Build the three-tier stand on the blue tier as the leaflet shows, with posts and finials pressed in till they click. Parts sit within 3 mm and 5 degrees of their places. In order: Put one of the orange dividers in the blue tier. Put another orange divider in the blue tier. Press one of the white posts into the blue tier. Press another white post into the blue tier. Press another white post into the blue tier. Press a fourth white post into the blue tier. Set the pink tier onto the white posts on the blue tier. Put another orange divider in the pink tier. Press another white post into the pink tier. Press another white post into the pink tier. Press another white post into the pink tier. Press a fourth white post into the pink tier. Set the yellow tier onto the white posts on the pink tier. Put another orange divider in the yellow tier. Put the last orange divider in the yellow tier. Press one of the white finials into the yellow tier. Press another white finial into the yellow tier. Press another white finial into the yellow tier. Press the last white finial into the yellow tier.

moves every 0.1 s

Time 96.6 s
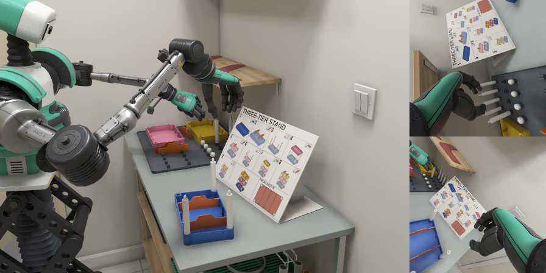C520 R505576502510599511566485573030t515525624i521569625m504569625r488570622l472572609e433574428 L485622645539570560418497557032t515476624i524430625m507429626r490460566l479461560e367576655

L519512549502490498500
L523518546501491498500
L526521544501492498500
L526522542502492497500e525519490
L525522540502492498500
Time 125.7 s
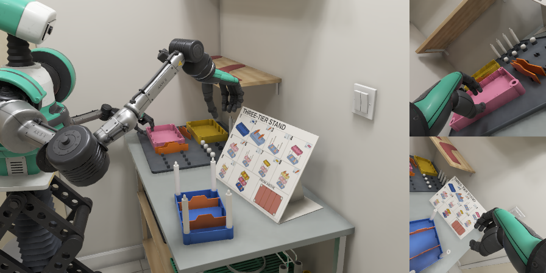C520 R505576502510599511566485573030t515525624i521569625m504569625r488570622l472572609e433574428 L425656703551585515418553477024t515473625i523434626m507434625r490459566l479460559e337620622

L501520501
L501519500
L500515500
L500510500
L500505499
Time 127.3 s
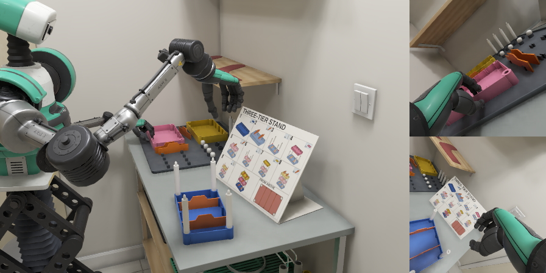C520 R505576502510599511566485573030t515525624i521569625m504569625r488570622l472572609e433574428 L426665704550585515418552477007t515465625i524443626m507441625r490459566l479460559e342622621

Lt500495500i500499500m500505500
Lt500495500m500505500
Lt500498499m500501499
Lt501492496i499504498m499504497r500500499
Lt501485493i499508497m499508495r500500497l500500497
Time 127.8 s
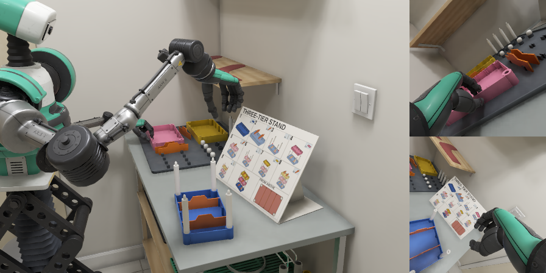C520 R505576502510599511566485573030t515525624i521569625m504569625r488570622l472572609e433574428 L426665704550585515418552477003t515461624i523442625m507444626r490459566l479460559e342622622

Lt502481493i498509497m499510495
Lm499510495r500500497l501500497
Lr500500497l501499498
Lt502484493l501499498
Li499508497r500500497l500500498
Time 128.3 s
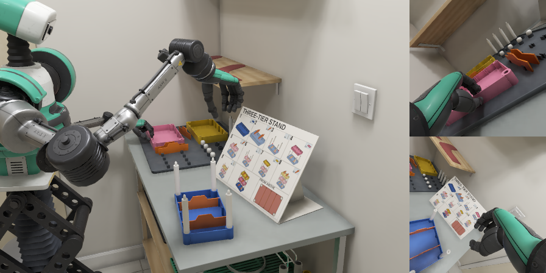C520 R505576502510599511566485573030t515525624i521569625m504569625r488570622l472572609e433574428 L426665704550585515418552477000t515458624i523444625m506444625r490459561l479460554e342622622

Ll500500498
Lr500499497l500500498
hold
Lr500499497l500499498
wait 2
L500497500r500499499
L500495500
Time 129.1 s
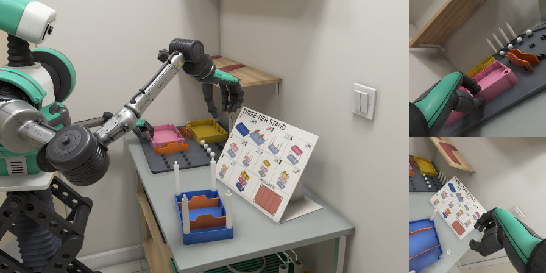C520 R505576502510599511566485573030t515525624i521569625m504569625r488570622l472572609e433574428 L426665704550585515418552477000t515459623i523444625m506444625r490458556l478459551e342622622

L500491500
L500487500
L499483500e490495502
L499480500e489494503
L499478500e490494503
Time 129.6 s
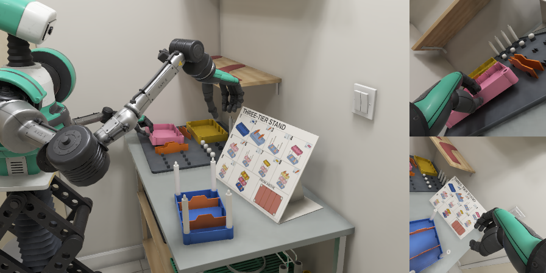C520 R505576502510599511566485573030t515525624i521569625m504569625r488570622l472572609e433574428 L426659704550585515418552477000t515459623i523443625m506444625r490458556l478459551e338620623

L500478500t501485494r500499499e492494502
L500482500501500499500e494495502
L500487500
hold
hold
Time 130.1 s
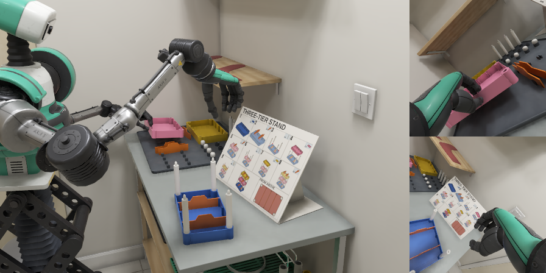C520 R505576502510599511566485573030t515525624i521569625m504569625r488570622l472572609e433573428 L426651704550585515418553477000t515459623i523443625m506444625r490457556l478459551e335618624

hold
hold
hold
L503495493
L507491486500499499500
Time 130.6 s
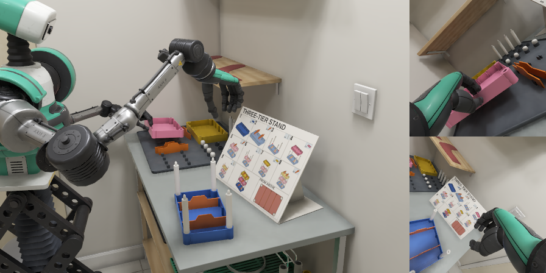C520 R505576502510599511566485573030t515525624i521569625m504569625r488570622l472572609e433573428 L426651704550585515418553477000t515459623i523443625m506444625r490457556l478459551e335618623

L513485474501498500500
L519480465501498500500
L523476458501498500500
L524476457501497499500
L524476456501497499500t500485494i499509496m500511494
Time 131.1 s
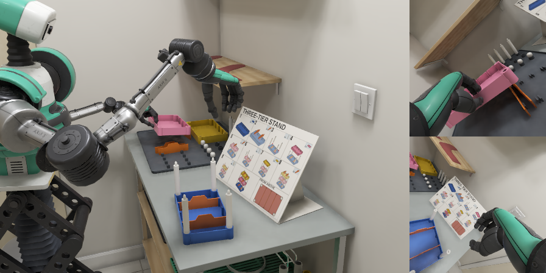C520 R505576502510599511566485573030t515525624i521569625m504569625r488570622l472572609e433573428 L436642685549585518419553475000t515459623i523443625m506444625r490457556l478459551e327617619

L524476455501497499500e504513484
L525476455e512519479
L525476455500498500500
L525476455501497500500
L524476455501497500500
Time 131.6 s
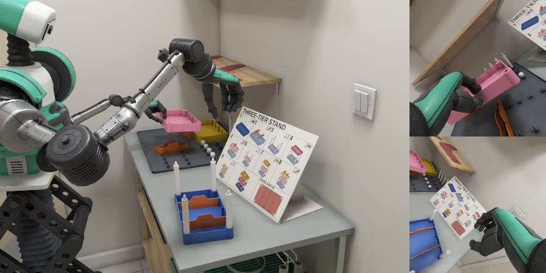C520 R505576502510599511566485573030t515525624i521569625m504569625r488570622l472572609e433573428 L448630662549585521420553471000t515459623i524444624m508444625r490457556l478459551e333625609

L524476455501498499500
L524476455501498499500
L524476455501497500500
L525475455e530509495
L525475455501498500500e531506499
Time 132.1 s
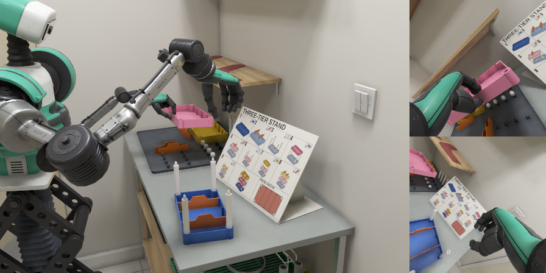C520 R505576502510599511566485573030t515525624i521569625m504569625r488570622l472572609e433574428 L461617639548584524422554468000t515459623i524444624m508444625r490457556l478459551e348633600

L525476455501498500500e534505497
L525474455501497499500e536501502
L524475455e539499501
L524475455501498499500i498508497m498512493e542498500
L524476454501498500500e545495500
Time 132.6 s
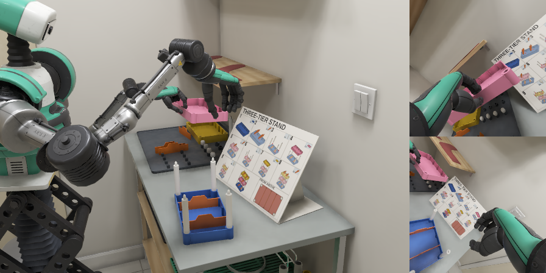C520 R505576502510599511566485573030t515525624i521569625m504569625r488570622l472572609e433574428 L473605617547584527424554465000t515459623i524444624m508444626r490457556l478459551e368634600

L520480454t501486495e539493500
L514486452501500499500e530492503
L506497450501503498500e516496498
L499505449501505498500e505501491
L494509447500506499500e500502493
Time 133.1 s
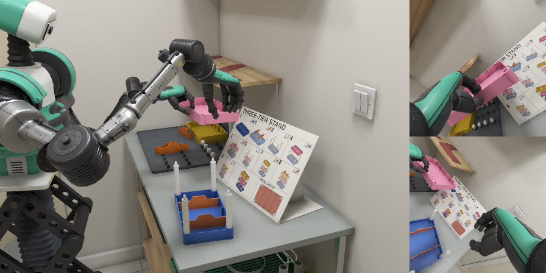C520 R505576502510599511566485574030t515525624i521569625m504569625r488570622l472572609e433574428 L479601592548583528424556467000t516459624i523444625m508444625r490457556l478459551e380632599

L493510446500506499500e502499498
L493511447501506498500e501500494
L493513447501506498500e505500494
L493512446500507499500e511498497
L494511446500507499500e517494500
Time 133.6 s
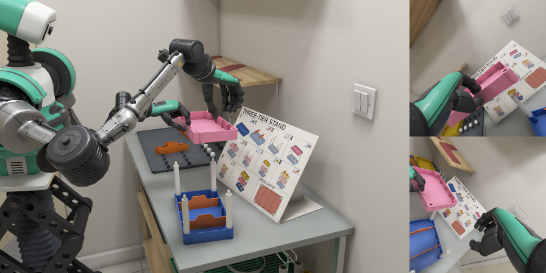C520 R505576502510599511566485573030t515525624i521569625m504569625r488570622l472572609e433574428 L476607564553582523422557476000t516459624i523444625m508444625r490457556l478459551e383631597

L494511447501506499500e515495492
L493512447501506498500e509499482
L492512447500506498500e505501476
L493511446500507499500e504501474
L493510448500506499500e504499473
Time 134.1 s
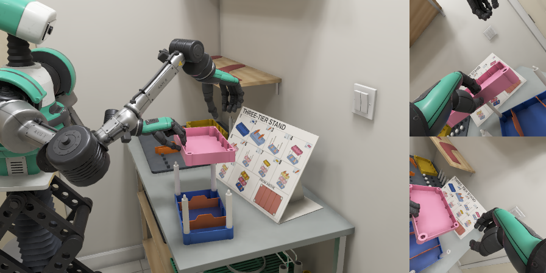C520 R505576502510599511566485573030t515525624i521569625m504569625r488570622l472572609e433574428 L473614536556581518421559485000t516459624i523444625m508444625r490457556l478459551e388631588

L494510452500506499500e504499475
L495508463500505499500m497513492e503499481
L496505476e502499488
L498502489500502499500
L499500496500501499500
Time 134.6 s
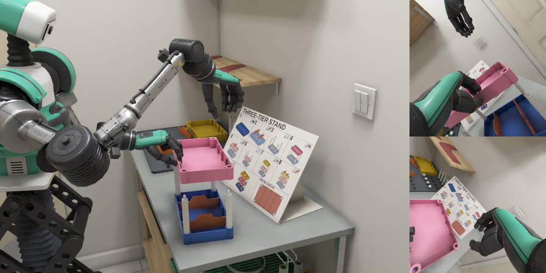C520 R505576501510599511566485573030t515525624i521569625m504569625r488570622l472572609e433573428 L471618519558580515420560490000t515459624i523444625m505445625r490457556l478459551e389630580

hold
Lm500511493
hold
hold
hold
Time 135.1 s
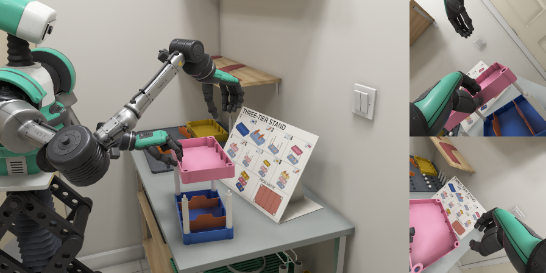C520 R505576502510599511566485573030t515525624i521569625m504569625r488570622l472572609e433574428 L471618519558580514420560490000t515459624i523444625m505445625r490457556l478459551e389630580

hold
L499500501
hold
hold
hold
L499502500
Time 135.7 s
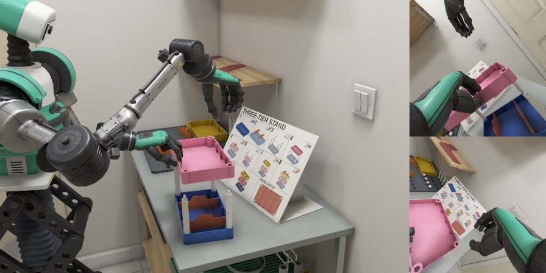C520 R505576502510599511566485573030t515525624i521569625m504569625r488570622l472572609e433574428 L471618520558580514420560490000t515459624i523444625m505445625r490457556l478459551e389630580

L499505499
L498508499501501500500
L498509499501502500500
L499510499501502500500
L499510499501502500500
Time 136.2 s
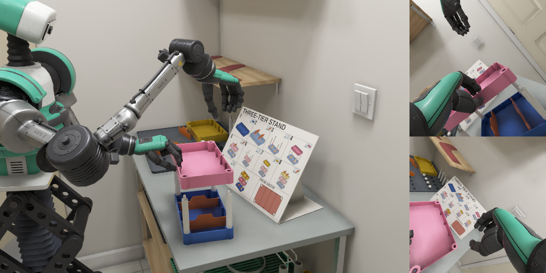C520 R505576502510599511566485573030t515525624i521569625m504569625r488570622l472572609e433574428 L471622519558580514420559492000t515459624i523444625m505445625r490457556l478459551e387631581

L499509499
L499507500500501499500t500486495
L499506500500501499500
L499506500
L500506500
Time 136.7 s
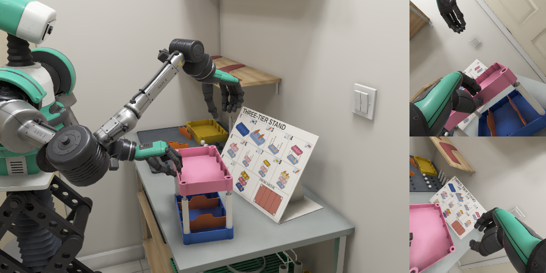C520 R505576502510599511566485573030t515525624i521569625m504569625r488570622l472572609e433574428 L470626519558580513420559494000t515459624i523444625m505445625r490457556l478459551e386632583

L500506500
L500506500
L499506500
L499505500
L500504500
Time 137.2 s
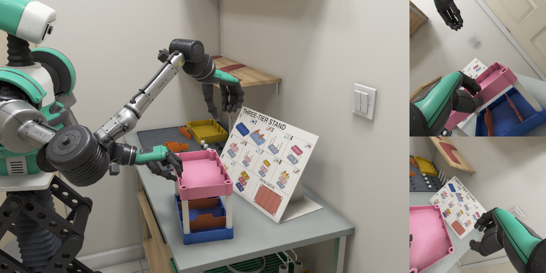C520 R505576502510599511566485573030t515525624i521569625m504569625r488570622l472572609e433574428 L470630519558580513420559494000t515459624i523444625m505445625r490457556l478459551e385632584

L500502500
hold
hold
hold
L500499500t500493498i499505499m500506497
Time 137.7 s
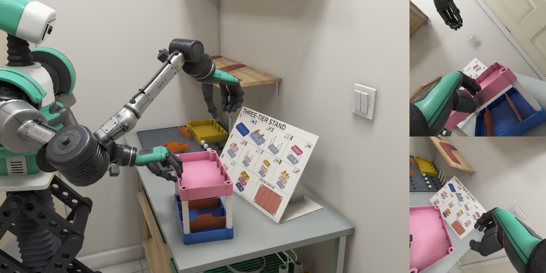C520 R505576502510599511566485573030t515525624i521569625m504569625r488570622l472572609e433574428 L470630519558580513420559494000t515459624i523444625m505445625r490457556l478459551e385632584

L499498500t500501500i500501500m500501500
L499498500500500500500i500499500m500499500
Lt500502500i500499500m500499500
Lt500502500i500498499m500498499
L500499500t500503500i500498499m500498499
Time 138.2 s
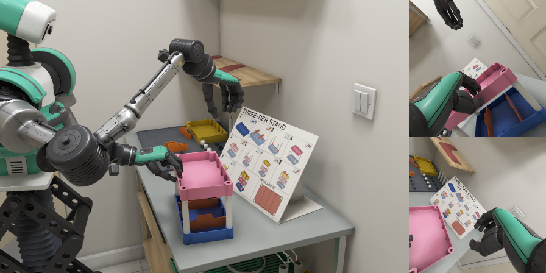C520 R505576502510599511566485573030t515525624i521569625m504569625r488570622l472572609e433574428 L470630519558580513420559494005t515462624i523441625m505442625r490457556l478459551e385632584

Lt500511500i500490500m500491499r500502504l500500502
L500497500m501491500l500501503
L500494500t500503501i500498501m501498501r500502507l501502506
L500487500t500499500i500504500
L500480500t500498500m500503500r500500504l500500503
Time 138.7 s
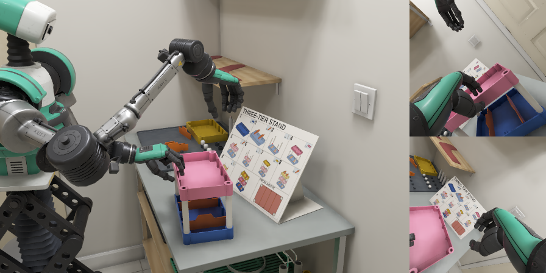C520 R505576502510599511566485573030t515525624i521569625m504569625r488570622l472572609e433574428 L470628519558580513420559494021t515470625i523434625m506435625r490459561l478460556e385632583

L498476505499498500500r500500502l500500502e507498496
L496476514498495501500r500500502l500500502e505498499
L493482528497491502500r500500502
L489490541495487503500
L486497549494484503500
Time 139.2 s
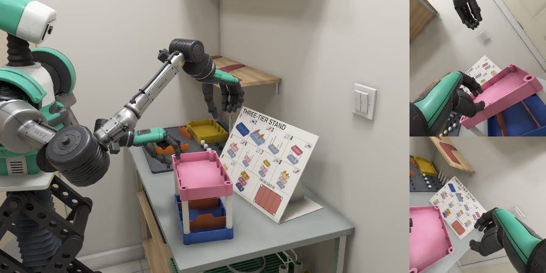C520 R505576501510599511566485573030t515525624i521569625m504569625r488570622l472572609e433574428 L468618526556582515420558485017t515469624i523437625m506437625r490459565l478461559e385632584

L485498553494483503500
L486499554495482503500e485504515
L486499553495482504500e487502515
L486499553494482504500e486502514
L486499554494483504500e485502513
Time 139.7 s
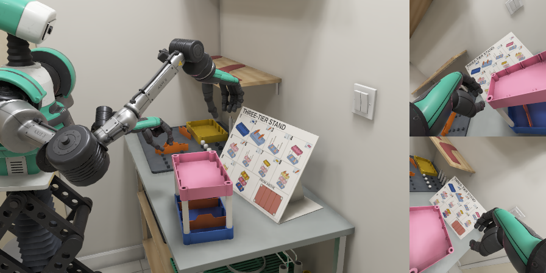C520 R505576502510599511566485573030t515525624i521569625m504569625r488570622l472572609e433573428 L460617556545587520427549453017t515469624i523437625m506437625r490459566l478461559e376634591

L485499554494483504500e485502512
L485499554494482504500e487501511
L486498553494482504500e485501506
L486499553495482504500e485501501
L487502553495483504500e486501502
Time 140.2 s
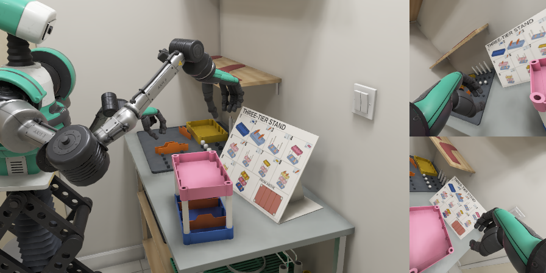C520 R505576502510599511566485573030t515525624i521569625m504569625r488570622l472572609e433573428 L452616583532592521442537428017t515469624i523437625m506437625r490459566l478461559e368634595

L490506553495483503500e489501504
L495511553494483503500e491500505
L499516553494483503500
L501520552495484504500
L502522552495484504500
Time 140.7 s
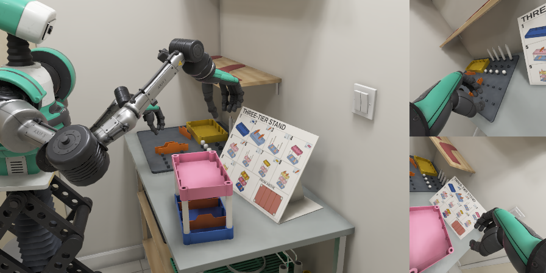C520 R505576502510599511566485573030t515525624i521569625m504569625r488570622l472572609e433573428 L449623610521596519463526411017t515469624i523437625m506437625r490459566l478461559e364634597

L503521551495484503500
L503521552495484503500e508499505
L503521552495484503500e511498507
L502522552495484503500e514497507
L503522551494484503500e516496507
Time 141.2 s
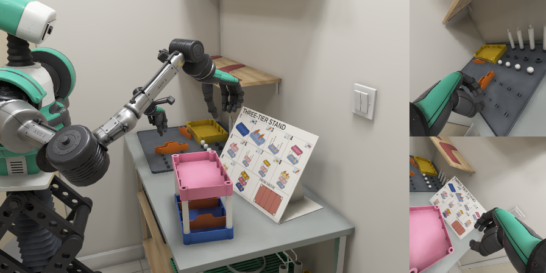C520 R505576502510599511566485573030t515525624i521569625m504569625r488570622l472572609e433574428 L450633636511599513488514402017t515469624i523437625m506437625r490459566l478461559e368634599

L503522551494485503500e519495510
L503521552495485503500
L503521552495484503500e525493508
L503521550495484503500e527490509
L503521547495486503500
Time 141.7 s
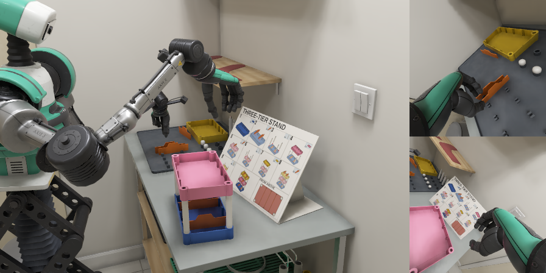C520 R505576502510599511566485573030t515525624i521569625m504569625r488570622l472572609e433574428 L451644662503600504515504401017t515469624i523437625m506437625r490459566l478461559e380630604

L502517539496489502500
L501511528498492501500
L501506515499495501500
hold
hold
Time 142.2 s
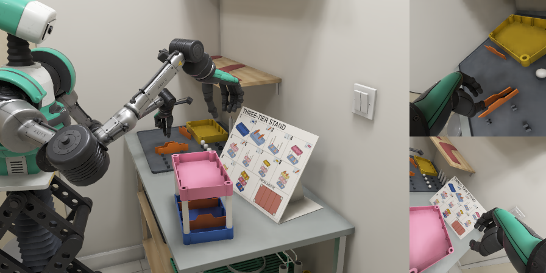C520 R505576502510599511566485573030t515525624i521569625m504569625r488570622l472572609e433574428 L452650675500600499527499404017t515469624i523437625m506437625r490459566l478461559e387626609

hold
hold
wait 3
L501500500
hold
hold
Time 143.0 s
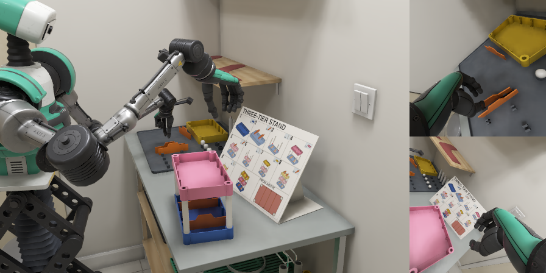C520 R505576502510599511566485573030t515525624i521569625m504569625r488570622l472572609e433573428 L452650675500600500527500404017t515469624i523437625m506437625r490459566l478461559e387626609

hold
L501501501501500499500
L503504501
L503510501501500499500
L503514501
L502516501
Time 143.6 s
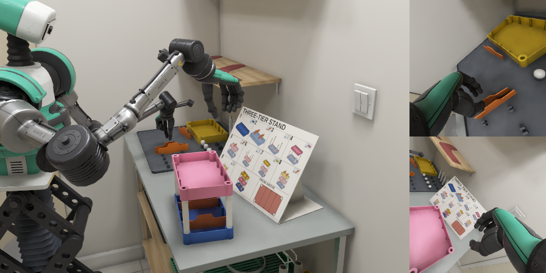C520 R505576502510599511566485573030t515525624i521569625m504569625r488570622l472572609e433574428 L453653675501600501527501404017t515469624i523437625m506437625r490459566l478461559e387626608

L501516501
L500513500
L499512499
Lt501504501
L500510499t500508502
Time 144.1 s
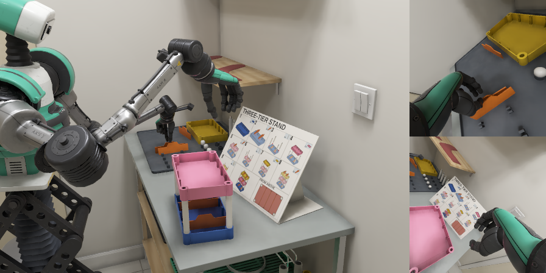C520 R505576501510599511566485573030t515525624i521569625m504569625r488570622l472572609e433573428 L453657676502600502527501404008t515460621i523437625m506437625r490459566l478461559e387626608

Lt500513504
Lt500515505
Lt501518505
Lt501520505
Lt501521505
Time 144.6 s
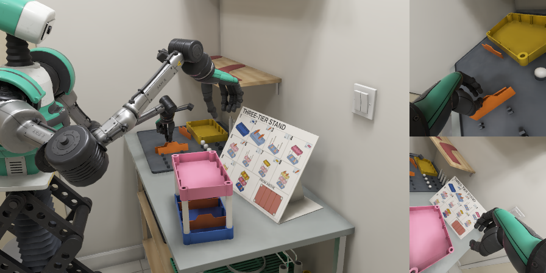C520 R505576501510599511566485573030t515525624i521569625m504569625r488570622l472572609e433574428 L453657676502600502527501404008t515461622i523437625m506437625r490459566l478461559e387626608

Lt501522505
Lt501522504
Lt502522503
L500513498
Lt501506501
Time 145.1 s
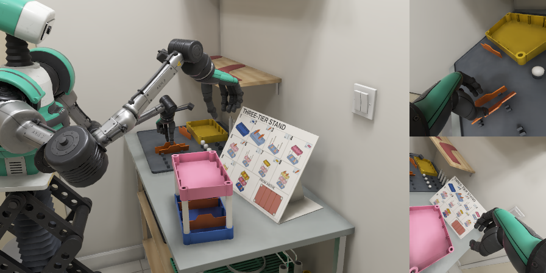C520 R505576501510599511566485573030t515525624i521569625m504569625r488570622l472572609e432574428 L454658675502600500527500404037t517489626i523437625m506437625r490459566l478461559e387626607

Lt499491500
Lt499485498
Lt499485498
Lt499489498
L500500499
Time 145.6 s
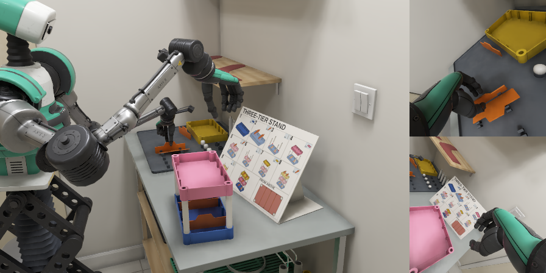C520 R505576501510599511566485573030t515525624i521569625m504569625r488570622l472572609e433573428 L453659676501600501527501404019t515472625i523437625m506437625r490459566l478461559e386627607

L501502500500501500500
L501504499t500499500
L500505498499501501500
L500504498
L500502499
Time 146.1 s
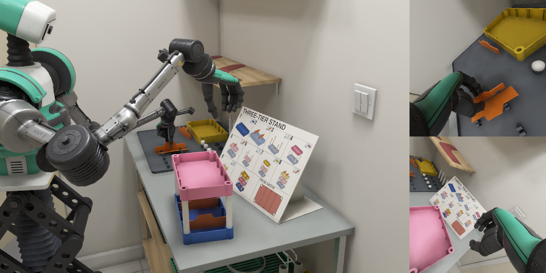C520 R505576502510599511566485573030t515525624i521569625m504569625r488570622l472572609e433573428 L454661675500600500526500403017t515470624i523437625m506437625r490459566l478461559e386627607

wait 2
L500500500
hold
Lt500498500i500501500m500502500
Lt500495500i500504500m500504500
Lt500495500m500504500
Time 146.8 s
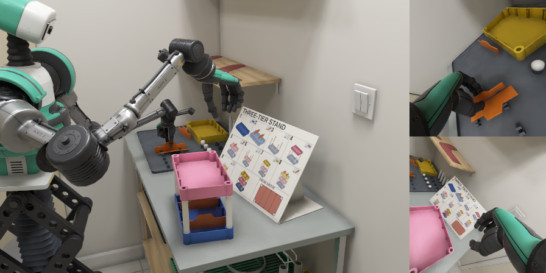C520 R505576502510599511566485573030t515525624i521569625m504569625r488570622l472572609e433573428 L454661675500600500526500403014t515468625i523439625m506439625r490459566l478461559e386627607

Lt500495500i500504500m500505500
Lt500495500i500504500m500505500
Lt500495500i500504500m500505500
Lt500495500i500504500m500505500
Lt500495500i500505500m501500500
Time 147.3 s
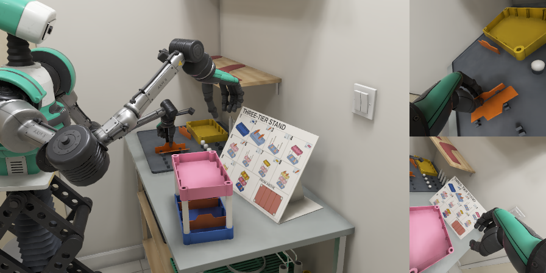C520 R505576502510599511566485573030t515525624i521569625m504569625r488570622l472572609e433573428 L454661675500600500526500403001t515461625i523445625m506445626r490459566l478461559e386627607

Lt500498499i500501500m500501499
Lt500494498i500502499m500503498
Lt501490496i499504498m499506497r500500497l501500498
Lt501489496
Lt501489496i499505498r500500497l501500497
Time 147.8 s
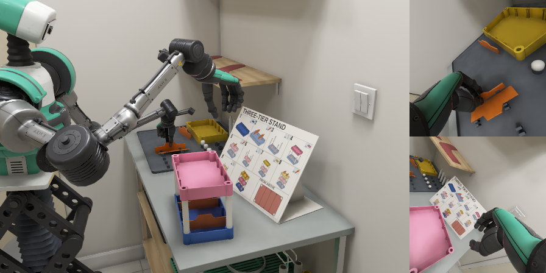C520 R505576502510599511566485573030t515525624i521569625m504569625r488570622l472572609e433573428 L454661675500600500526500403000t515459624i524445625m506445625r490459563l479460557e386627607

Lm500506498r500500497
Ll500500498
Lr500500497l500500498
hold
Lr500500497l500499498
L500498500
L500495500r500499498l500499498
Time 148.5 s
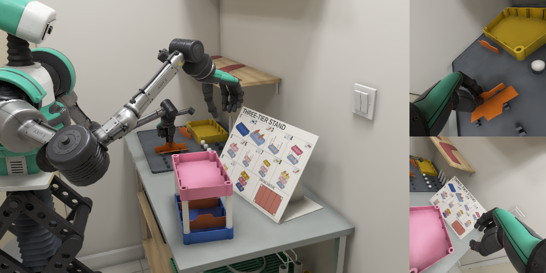C520 R505576502510599511566485573030t515525624i521569625m504569625r488570622l472572609e433573428 L454661675500600500526500403000t515459624i524446625m507446626r490459558l479460553e386627607

L500490500
L500485499
L500480499r499499499l500499499
L501475499
L502472495500503499500
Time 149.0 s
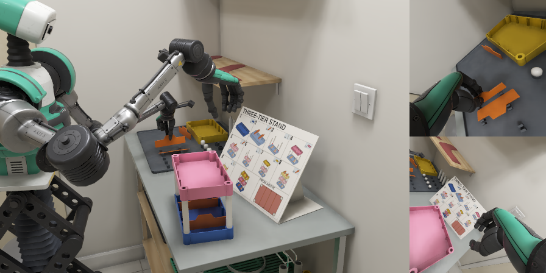C520 R505576502510599511566485573030t515525624i521569625m504569625r488570622l472572609e433573428 L454653674501600500526500403000t515459624i524446625m507446626r490458557l478458551e388626608

L503471490500506498500r500499499
L505471482500511495500
L507471475500515493500
L508471471500517492500e488507495
L509471471500517492500
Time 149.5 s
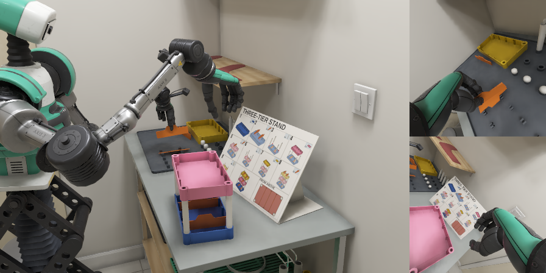C520 R505576502510599511566485573030t515525624i521569625m504569625r488570622l472572609e433574428 L458637663511599500503500400000t515459624i524446625m507446626r490457556l478458551e384628606

L509471471500518492500
L510471470500518492500
L510471470500518492500
L509471470500518492500
L509471471500518492500
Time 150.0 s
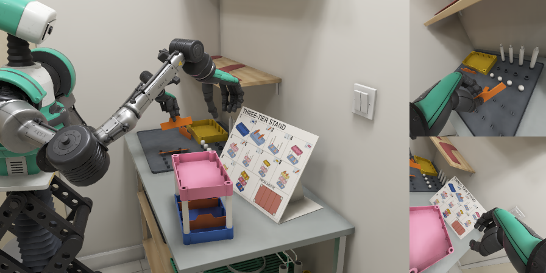C520 R505576502510599511566485573030t515525624i521569625m504569625r488570622l472572609e433574428 L463622647524597495471503404000t515459624i524446625m507446626r490457556l478458551e382630603

L509471471500518491500e498500503
L510471471500518491500e498499506
L509471471501517492500e501498505
L510471471500517492500e503497506
L510471470500518492500e505497505
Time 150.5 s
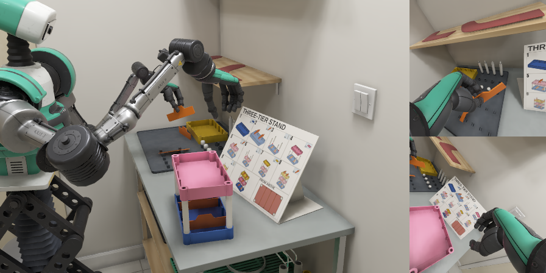C520 R505576502510599511566485573030t515525624i521569625m504569625r488570622l472572609e433574428 L468607631535593488444510418000t515459624i524446625m507446626r490457556l478458551e382629605

L510471471500518491500e508497502
L510471471500518491500
L510472471500518492500
L510470470500518492500
L510471470500518492500t502490497m499506497
